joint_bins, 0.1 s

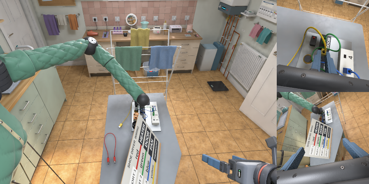R joints 64 37 -40 79 -71 98 -38, 888 -225 1359, -17 75 -64, 95 -4 -31, 110. L joints 85 48 -122 90 -127 80 138, 797 503 940, 11 63 -77, 99 -17 0, 12. Torso joints 912. Base. Camera 582 -429 1837, 15 76 -63, 98 -19 1

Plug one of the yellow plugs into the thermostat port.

128 128 128 128 128 128 128 255 127 127 128 127 128 128 129 0 128 128 128 128
